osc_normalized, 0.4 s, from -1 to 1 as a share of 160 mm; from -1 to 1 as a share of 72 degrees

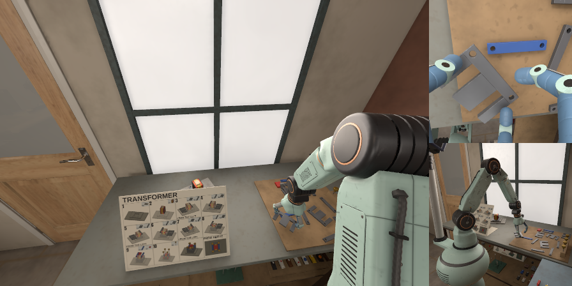R 402 -210 75, 11 -18 -98, -47 -88 11, 72, tips 0 -56 146, 23 14 143, -37 31 147. Base. Camera 56 198 734, 84 -11 -53, -13 -99 0

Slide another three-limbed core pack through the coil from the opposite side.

[0.396, 0.452, 0.046, 0.004, -0.001, -0.041, 0.19, 0.000, 0.000, 0.000, 0.000, 0.000, 0.000, 0.000, 0.000, 0.000, 0.000, 0.000, 0.000]
